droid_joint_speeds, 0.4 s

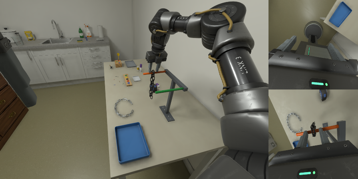R joints 128 36 -137 66 -72 29 -48, 638 -477 1130, 20 -6 -98, -28 -96 0, 38. L joints 166 13 -106 107 -66 71 -171, 306 81 1349, 0 0 -100, 0 -100 0, 110. Torso joints 734. Base. Head -30 35. Camera 126 -44 1447, 71 -41 -58, -50 -87 0

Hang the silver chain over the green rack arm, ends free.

[0.06, -0.23, -0.02, -0.24, -0.14, 0.18, -0.05, 0.56, 0.00, 0.00, -0.01, 0.00, 0.00, 0.00, -0.01, 0.00, 0.000, 0.000, 0.000, 0.000, 0.00, 0.00]
